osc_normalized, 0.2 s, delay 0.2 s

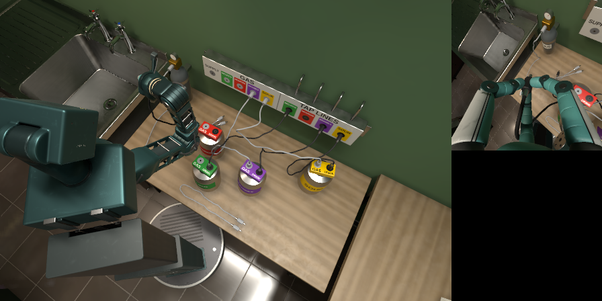R 438 -120 502, 60 17 -78, -48 -70 -52, 12, tips 0 -13 150, 13 8 150, -13 7 150. Base. Camera -214 -284 1293, 40 -6 -91, -19 -98 -2

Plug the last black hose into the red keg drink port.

[-0.050, 0.034, 0.081, -0.023, -0.055, 0.091, 0.36, 0.000, 0.000, 0.000, 0.000, 0.000, 0.000, 0.000, 0.000, 0.000, 0.000, 0.000, 0.000]
